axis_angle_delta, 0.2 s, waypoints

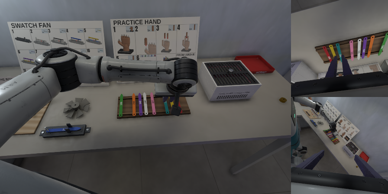R 300 -362 422, 54 55 -64, 83 -47 29, 128. L 548 48 59, 42 14 -90, -30 96 1, 17. Base. Head 17 49. Camera 145 23 516, 63 20 -75, 29 -96 0

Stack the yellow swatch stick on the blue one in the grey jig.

right position: 0.1 0.0 0.1; rotation: 0.77 -0.29 0.57 0.1
left position: 0.7 -1.9 -0.9; rotation: -0.14 -0.04 0.99 3.5
base: 0.0 0.0 0.0
